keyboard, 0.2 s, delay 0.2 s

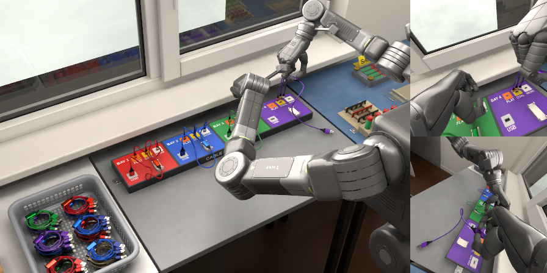R 291 1003 1395, 11 98 -18, -84 0 -55, 3, tips 19 34 107, 19 58 108, 7 45 63, -10 43 56, -22 42 51. L 162 1054 1375, 29 90 32, 50 14 -85, 6, tips 17 -32 106, 18 -63 108, 6 -44 74, -10 -40 66, -21 -39 60. Base. Camera 1160, 0 67 75, 100 0 0

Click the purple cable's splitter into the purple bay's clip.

R> d1 f2 w1 x3
